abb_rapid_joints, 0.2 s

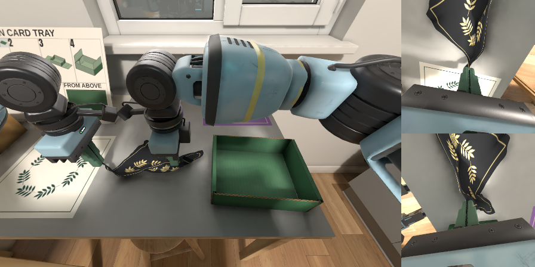R joints 134 3 -89 91 98 -92 -2, 459 65 836, -2 -1 -100, 100 0 -2, 2. L joints 134 58 -90 120 97 -94 -27, 457 259 834, 0 0 -100, -100 -1 0, 1. Torso joints 251. Base. Head 0 46. Camera 241 0 1152, 70 0 -72, 0 -100 0
T_ROB_R: MoveAbsJ [133.9,2.9,-88.8,90.5,98.3,-92.1,-2.0], vmax, fine, tool0;
T_ROB_R: g_MoveTo 1.8;
T_ROB_L: MoveAbsJ [134.5,57.9,-89.6,120.4,97.5,-94.0,-26.7], vmax, fine, tool0;
T_ROB_L: g_MoveTo 1.3;
Set_torso [251.4];
Set_base [0.0,0.0,0.0];
Set_head [-0.1,45.8];

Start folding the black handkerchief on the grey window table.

T_ROB_R: MoveAbsJ [132.8,3.3,-89.9,95.3,97.3,-90.4,2.1], vmax, fine, tool0;
T_ROB_R: g_MoveTo 0.0;
T_ROB_L: MoveAbsJ [132.7,60.0,-90.1,125.2,95.8,-92.4,-24.2], vmax, fine, tool0;
T_ROB_L: g_MoveTo 2.2;
Set_torso [250.1];
Set_base [0.2,0.0,0.0];
